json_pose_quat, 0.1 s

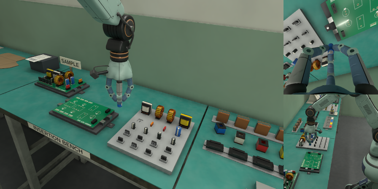R 476 -20 84, 0 -1 -100, 84 55 0, 13, tips 0 -14 146, 13 7 146, -14 8 146. Base. Camera -18 -348 432, 79 38 -48, 47 -88 6
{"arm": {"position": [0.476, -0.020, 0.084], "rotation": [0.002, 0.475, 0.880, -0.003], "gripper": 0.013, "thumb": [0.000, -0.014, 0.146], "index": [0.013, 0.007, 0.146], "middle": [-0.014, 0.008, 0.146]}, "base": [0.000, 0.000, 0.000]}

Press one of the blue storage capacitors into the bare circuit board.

{"arm": {"position": [0.468, 0.004, 0.084], "rotation": [0.000, 0.647, 0.762, 0.001], "gripper": 0.000, "thumb": [0.000, -0.006, 0.142], "index": [0.002, 0.001, 0.140], "middle": [-0.003, 0.002, 0.140]}}
